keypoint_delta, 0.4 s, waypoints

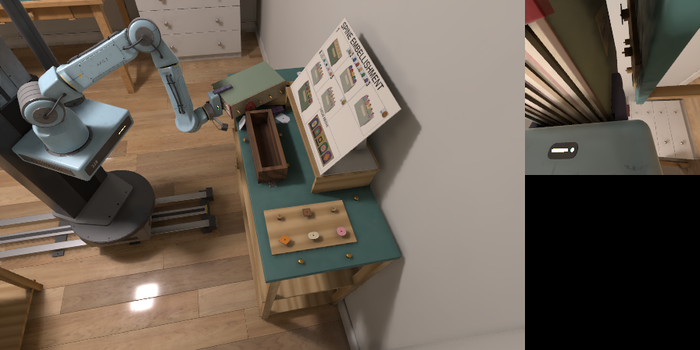R -95 832 911, 84 -8 54, 8 100 2, 68. Base. Camera 1670, 3 83 55, 100 -4 0

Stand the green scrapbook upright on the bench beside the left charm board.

R499486494490505513509482487 B500500500
